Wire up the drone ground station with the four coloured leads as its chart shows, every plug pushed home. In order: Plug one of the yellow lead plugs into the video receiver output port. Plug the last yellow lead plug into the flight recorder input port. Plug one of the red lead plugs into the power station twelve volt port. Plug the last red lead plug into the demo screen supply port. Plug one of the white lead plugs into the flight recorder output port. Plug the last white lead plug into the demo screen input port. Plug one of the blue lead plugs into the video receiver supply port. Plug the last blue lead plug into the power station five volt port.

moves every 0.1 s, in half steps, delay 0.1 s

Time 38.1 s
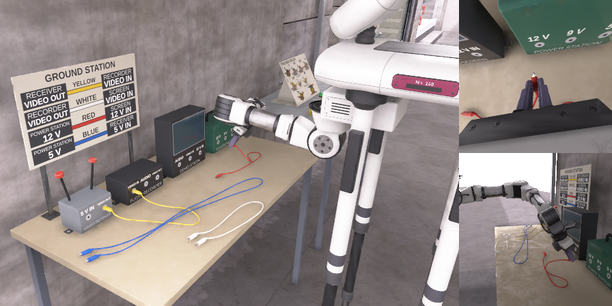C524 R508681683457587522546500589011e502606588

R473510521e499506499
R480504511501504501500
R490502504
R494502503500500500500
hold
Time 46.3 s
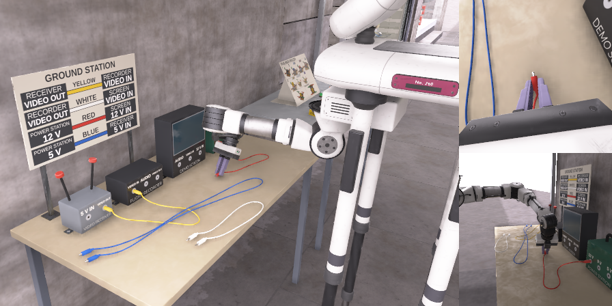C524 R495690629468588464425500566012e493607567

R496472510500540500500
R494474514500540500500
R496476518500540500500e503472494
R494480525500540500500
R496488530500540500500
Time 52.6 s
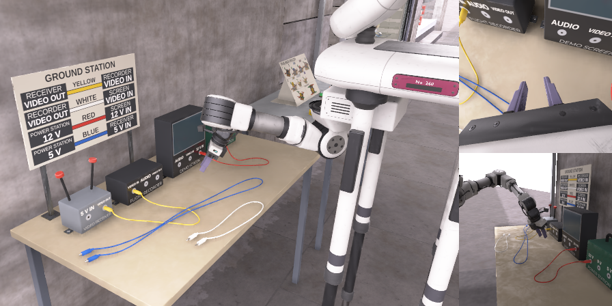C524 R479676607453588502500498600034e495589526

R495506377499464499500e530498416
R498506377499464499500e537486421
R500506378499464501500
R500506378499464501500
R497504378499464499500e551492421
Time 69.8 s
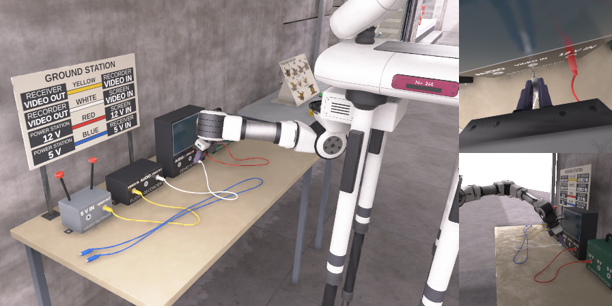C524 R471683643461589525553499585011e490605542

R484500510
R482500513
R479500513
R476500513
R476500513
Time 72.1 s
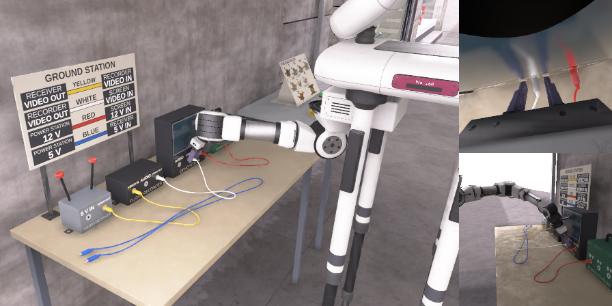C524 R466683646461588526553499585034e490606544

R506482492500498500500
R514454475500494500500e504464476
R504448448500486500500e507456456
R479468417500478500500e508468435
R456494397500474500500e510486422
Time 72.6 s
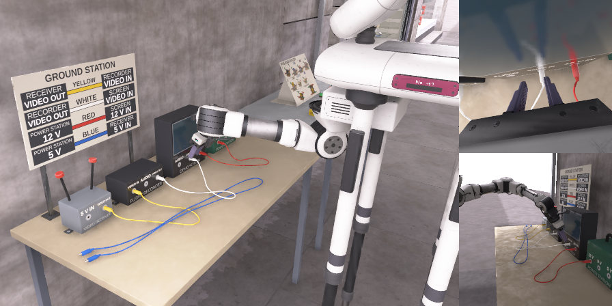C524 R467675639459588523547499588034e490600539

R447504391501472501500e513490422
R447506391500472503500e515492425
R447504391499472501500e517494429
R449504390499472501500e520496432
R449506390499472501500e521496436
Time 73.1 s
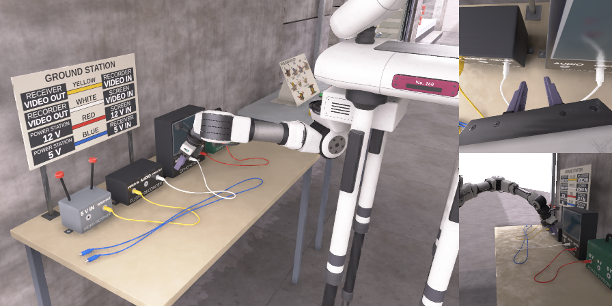C524 R453675611453588512523499597034e494598520

R449506390500472503500e522500441
R447504391501470501500e524498442
R447504391500470500500e524498448
R446504393499472501500e523500455
R447504391499472501500e523502458
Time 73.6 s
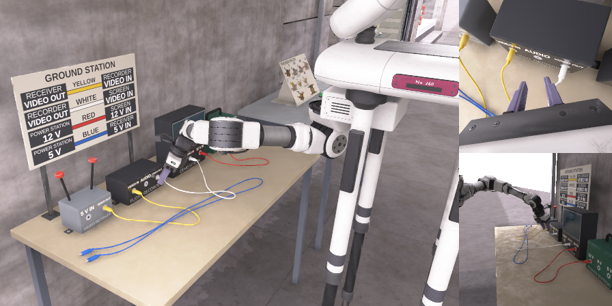C524 R440677582451587500498499600034e500597504

R447504391500472503500e521502462
R446504393500472503500e520504466
R446506393499472501500e515506473
R446504393499472501500e513506479
R446502393499472501500e510510482
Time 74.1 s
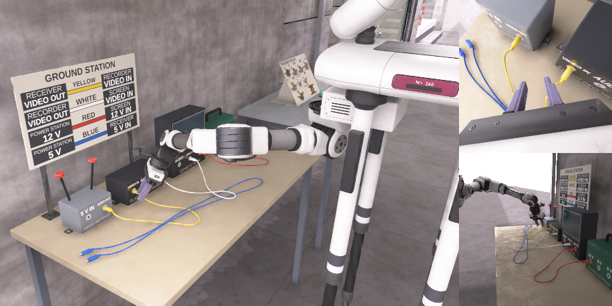C524 R425678554451586487472499596034e505598494

R446504395499472501500e507512487
R445504394497472503500e504514490
R445504394499472504500e500518494
R445502394500472503500e499516499
R446504395499472501500e493518507
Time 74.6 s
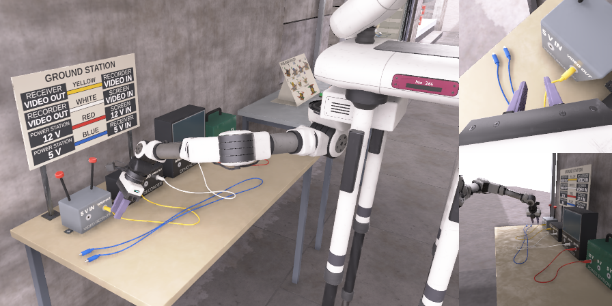C524 R411679527455585474449499586034e507601491

R446502395497472503500e487522513
R452508404499474501500e483530517
R459514419499476501500e483528523
R469516446499484501500
R483514475499492501500
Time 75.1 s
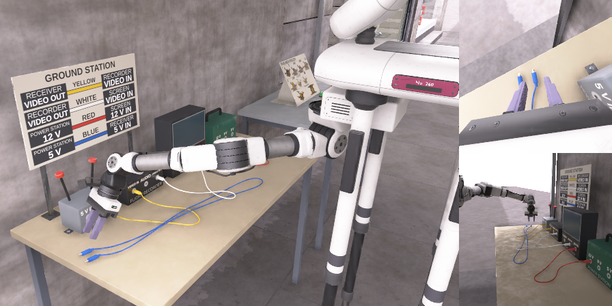C524 R398682503462585464430499572034e504608494

R496508493
hold
R500500500
hold
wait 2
R499522499500504500500
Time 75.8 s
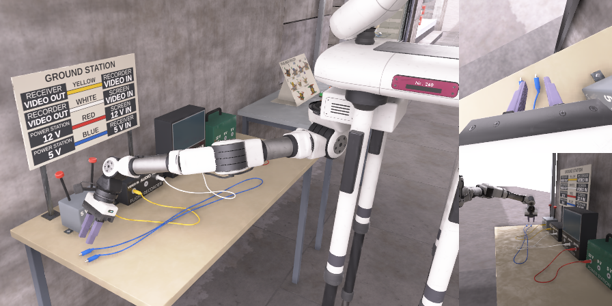C524 R397683501462585463429499571034e503610496

R497542497500508500500
R496550496
R497542497500504500500
R499530499
R499520499
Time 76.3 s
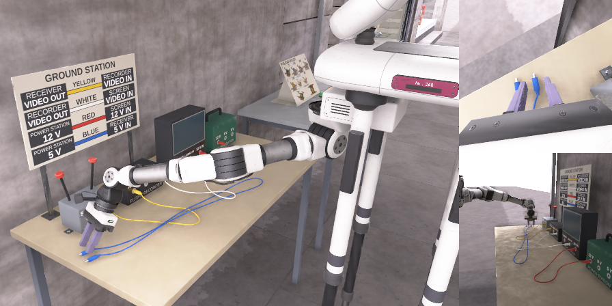C524 R396692500461585464432499573034e502616496

hold
R500506500
hold
hold
R500506500500500500466
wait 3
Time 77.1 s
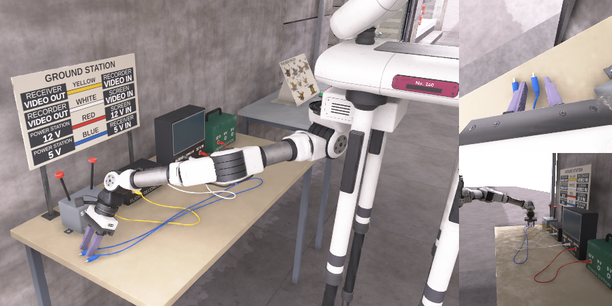C524 R396694500460584464432499574034e502617496

hold
hold
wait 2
R499494501500504500500
R499476501500512500500
R499462501500522500500
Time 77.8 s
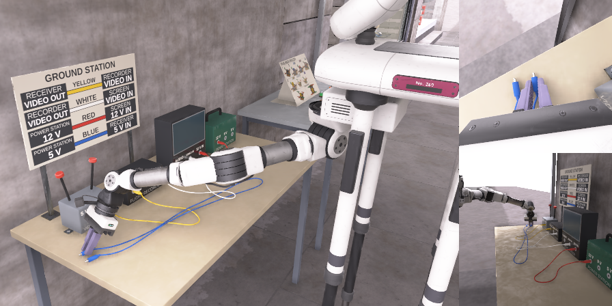C524 R396694500460584465433499574011e502617496

R499462504500532500500e520468472
R500470506500538500500
R501474510500540500500
R506478514500540500500
R507478518500540500500
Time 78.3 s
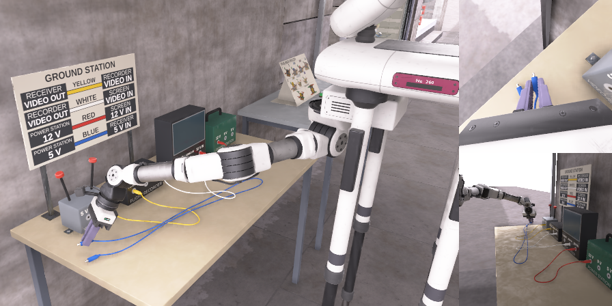C524 R396686501452584475453499588011e508611488

R510484521500538500500
R513492524500538500500e521498476
R514496528500540500500e523498477
R514496528501540499500e520502480
R514496528503540500500e520506480
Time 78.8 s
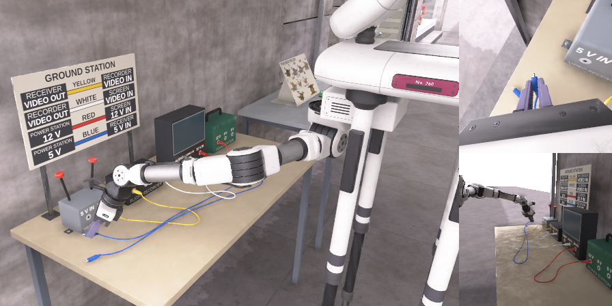C524 R399682507446584495491500600011e514610481

R516500527500540500500e518516482
R514500531500540500500e514522486
R513500532500540500500e507522490
R507500530500540500500e503520497
R501504530501538499500
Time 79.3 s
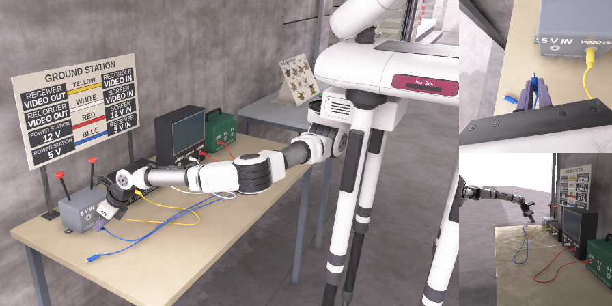C524 R403681515448584515527499596011e517614477

R493506530501534499500
R487508527500528500500
R484508521499518501500
R484506516500508500500
R487504510500502500500
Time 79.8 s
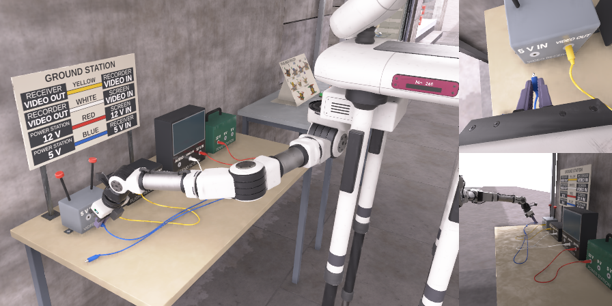C524 R401682522454584529552498585011e514620481

R492502506
hold
hold
hold
R492500511
R484498521
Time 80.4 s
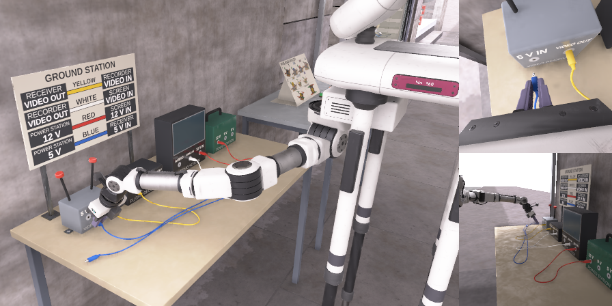C524 R399683524455584530553498585011e512621483

R482498524
R483498517
R484500513e484496518
R483500511
R483500511
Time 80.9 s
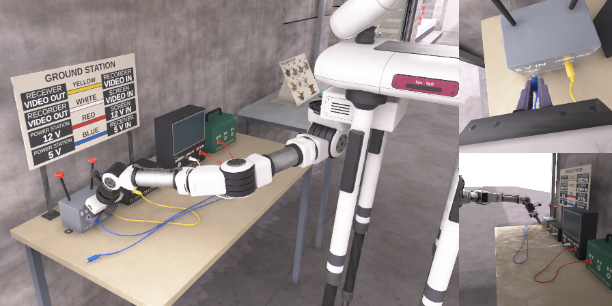C524 R395683528455584530553498585011e508621488

R483500511
R480500511
R479500513
hold
R486500509
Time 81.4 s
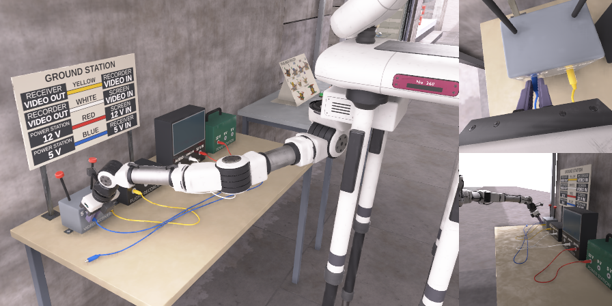C524 R392683530456585530553498585011e505621492

hold
hold
R494500503
R501500499
R504500499
hold
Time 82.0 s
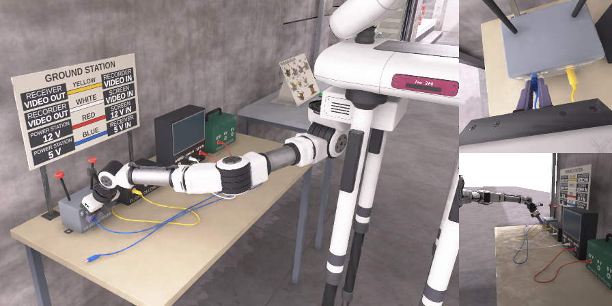C524 R392683530455584530553498585011e506621491

hold
R503500500500500500523
hold
hold
hold
hold
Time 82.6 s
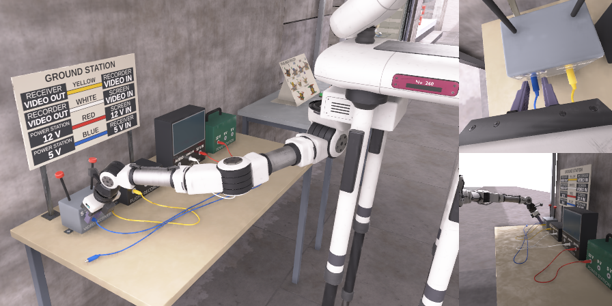C524 R393683530454584530553499585032e507622490

hold
R501496499
R510476490501496499500
R518458482500488500500e521460470
R520460475500476500500
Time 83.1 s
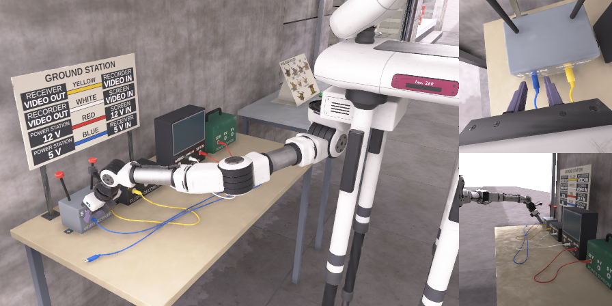C524 R394680528454584529551498586034e507621489

R514474472500466500500
R510492467500462500500
R508500463500460500500
R511504463500460500500
R510504462500460500500e507468496
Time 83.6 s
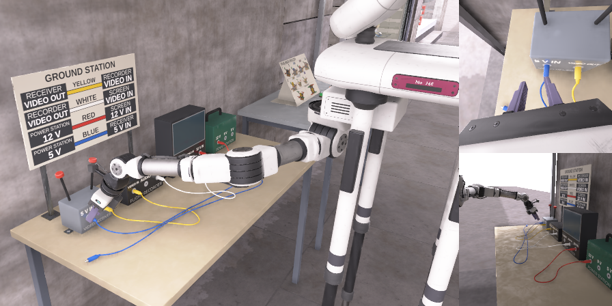C524 R397675520447584513521499598034e512611483

R510506462500460500500
R510506462500460500500
R511506463501460499500
R510506462501460499500
R510506462499460499500e494488508
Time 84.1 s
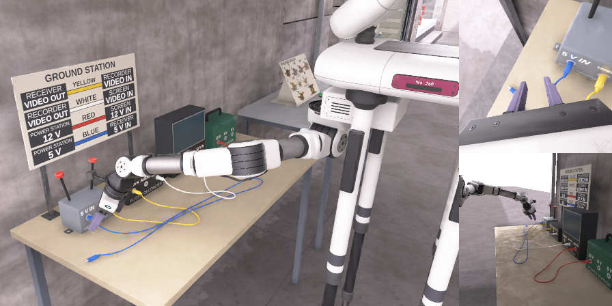C524 R400677510446584493485498599034e513605482

R511508463499460499500e492488511
R511506463500460500500e494492508
R513508462500460500500e494494508
R511510463500462500500
R511512466500462500500
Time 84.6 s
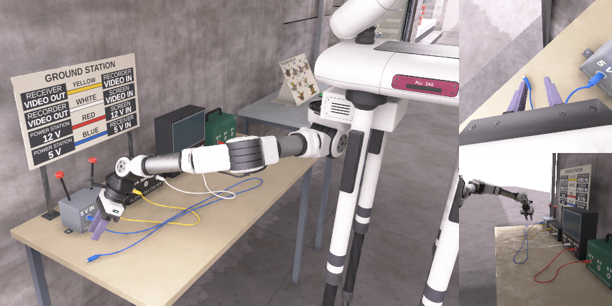C524 R403679500453584475451499587034e512603484

R508514472499466499500
R504514479499472499500
R500514489500484500500
R500510494
R500504497500498500500
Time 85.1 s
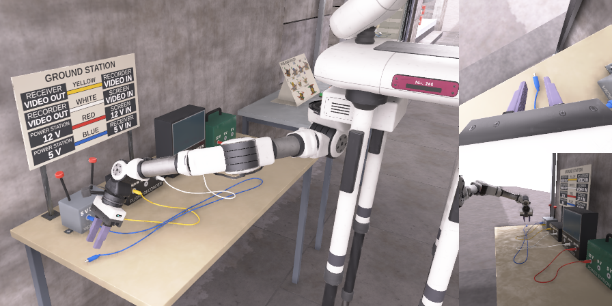C524 R404683495460584464432499573034e509605487

hold
hold
R497522497
R496544493500498500500e492522509
R496554493
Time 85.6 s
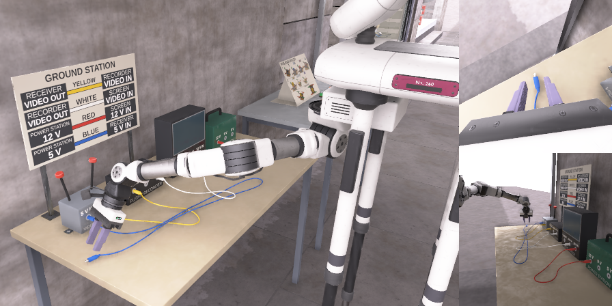C524 R404686494461585464431499573034e509607487

R496544496
R497530497
R500520497
hold
hold
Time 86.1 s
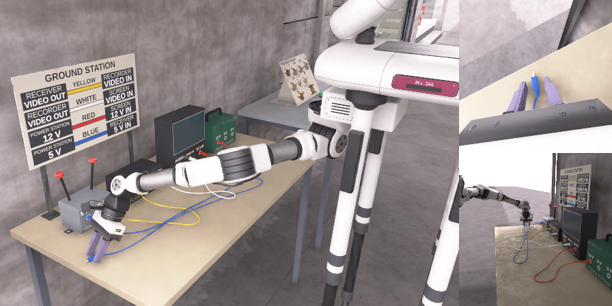C524 R403694493461584463431499572034e507612489

R501506499500500500466
hold
hold
hold
hold
hold
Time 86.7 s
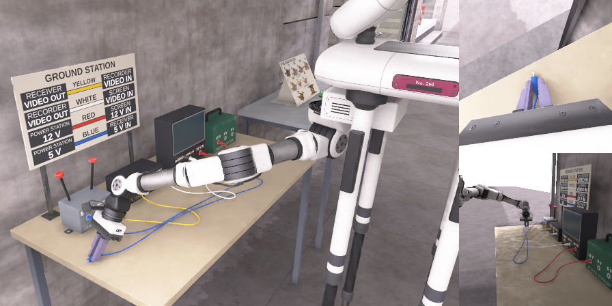C524 R404694493461584463431499572012e507612489

R500500500
R506470500501504499500
R516436504501508499500e523450477
R535428532500512500500e527440473
R552448566500514500500e530442476
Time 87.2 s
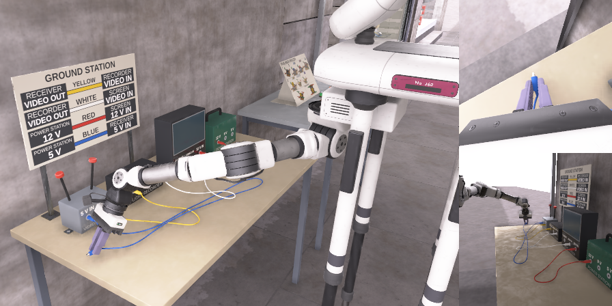C524 R406686494459584465434499575012e509608486

R560474590500516500500e521456484
R561490597500518497500e511468494
R564496600500518497500e507476499
R562496602501516499500e503480503
R562496602500516500500e499476510
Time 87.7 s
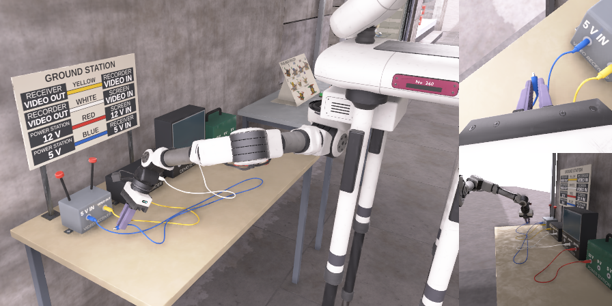C524 R422680517455585471446500584012e515597482

R562496602500518500500e494478514
R565496602500518500500e492486514
R564494600501516499500e487490518
R562496602501516499500e482492524
R561496603501518499500e477494531
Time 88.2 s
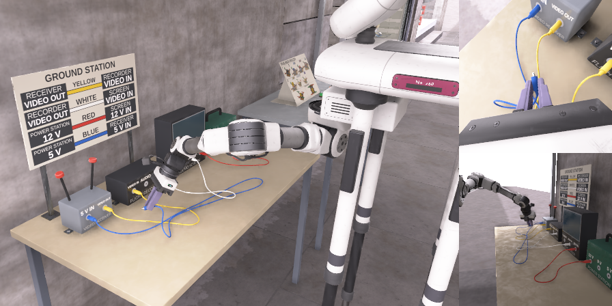C524 R439679543451584479459499591012e513592486

R562496602500518500500e473496538
R562498602499518499500e470498541
R561496603500518500500e468498550
R561498603501518499500e466502554
R561498603500516500500e463506559
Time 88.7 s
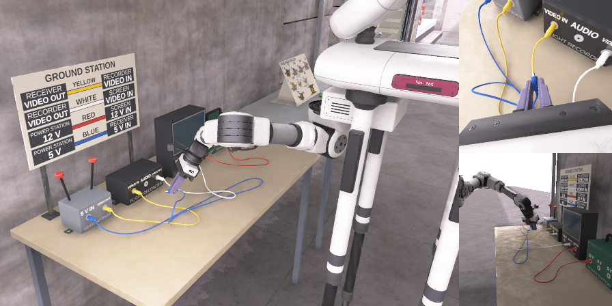C524 R455677570448584487474499597012e506591496

R561498603500516500500e463508568
R560498605500518500500e465508572
R560500605501518499500e466512579
R560500605501518499500e469512585
R558500606500518500500e472512591
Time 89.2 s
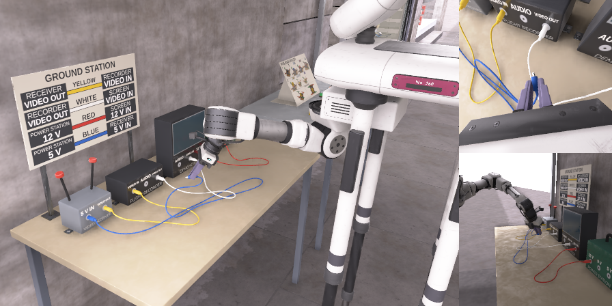C524 R471677596447585495490499599012e497593513

R558500606500518500500e478510596
R558500606500516500500e482514600
R557500605500516500500e487516600
R557502605501518499500e495514599
R555502606501518499500e500516599
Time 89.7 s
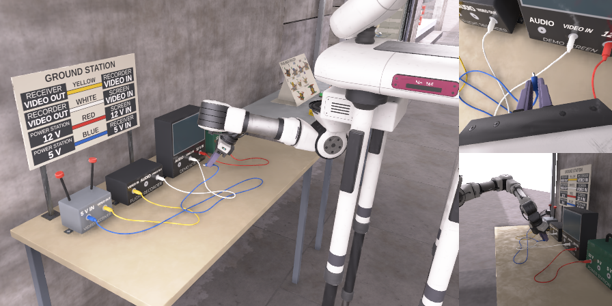C524 R486677624447584503505500600012e491596539

R555502609500518500500e504518600
R555502609500518500500e512518602
R554502607501518501500e516518595
R553502606503518500500e523516593
R554502607501518499500e528514593
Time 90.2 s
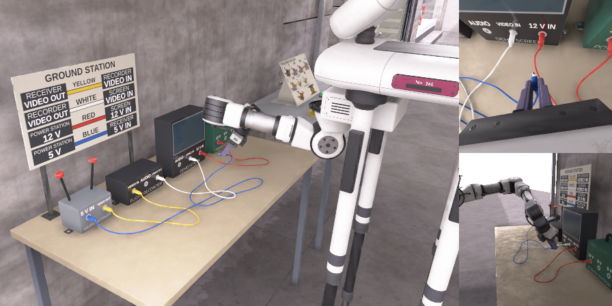C524 R499678649448585510519500598012e493600565

R554504607500518500500e534518593
R554504607501518501500e538518589
R554504607501518501500e543518585
R554502607500518500500e547518581
R554502607501518499500e554518582
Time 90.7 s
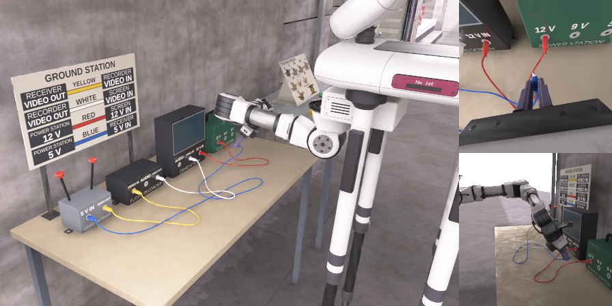C524 R515679680450585519536500593012e502605589

R553504606503518500500e557518576
R545504607501518501500e561520572
R533508606501518501500e564524569
R500514588501514501500e550524549
R470516564503510500500e530522530
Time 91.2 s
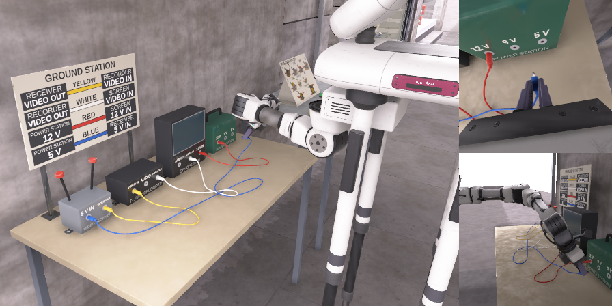C524 R526680705454585526548500587012e518610609

R463512537501506499500
R475506517
R487502507
R493502501
hold
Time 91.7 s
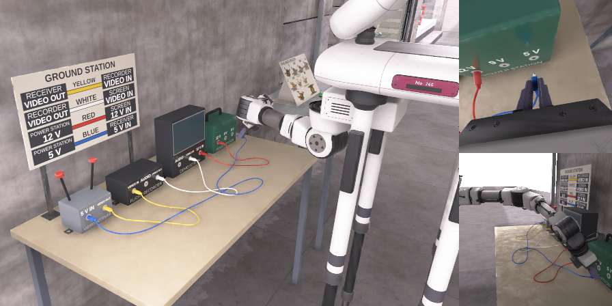C524 R520683715455585528553499585012e522614613

R497500500
hold
R500500500
R499500501
R492500511
R483498523500500503500
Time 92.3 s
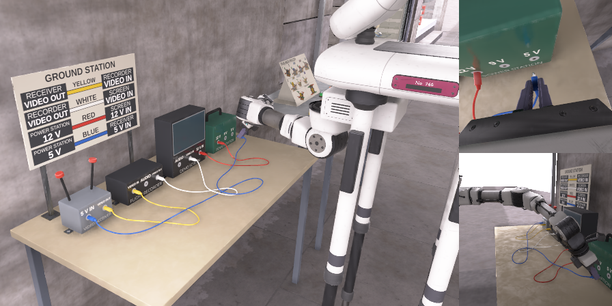C524 R520683715455585528553499585012e522614613

R480498525
R482500518
R483500514
R482498510
R482498510
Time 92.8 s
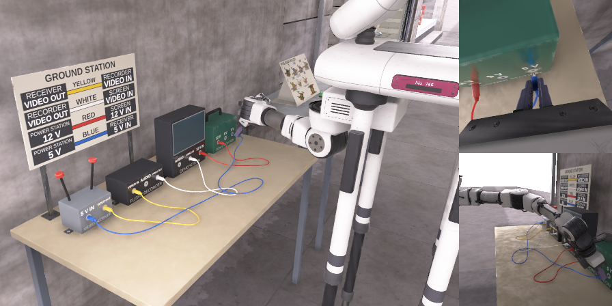C524 R516683720454584528553500585012e526616616

R480500511
R479500513
R476500513
R482500510
hold
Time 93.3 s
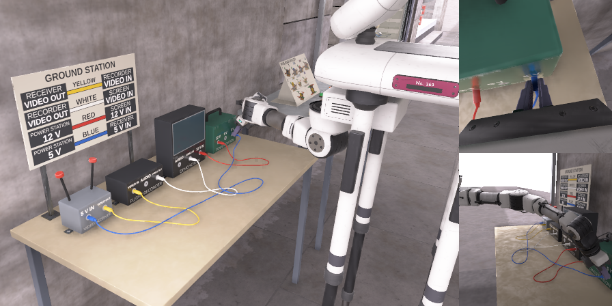C524 R513683721455585527552501585012e528617617

hold
R493500504
R503500500e493490496
R504500499
hold
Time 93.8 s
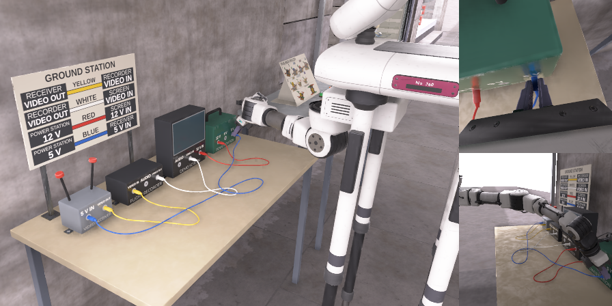C524 R513683721454585528552500585012e527617617

hold
R501500499500500500522
hold
hold
hold
hold
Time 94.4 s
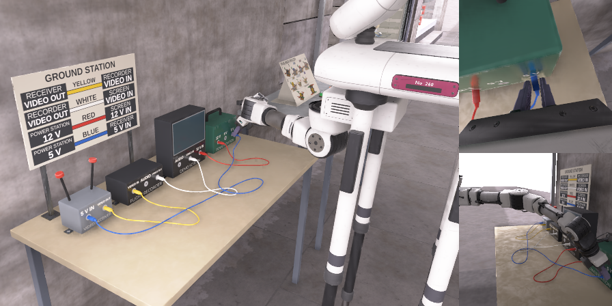C524 R514683721454584529553500585025e527616617

hold
R504494499
R518468490
R535440479
R558430465e477448480
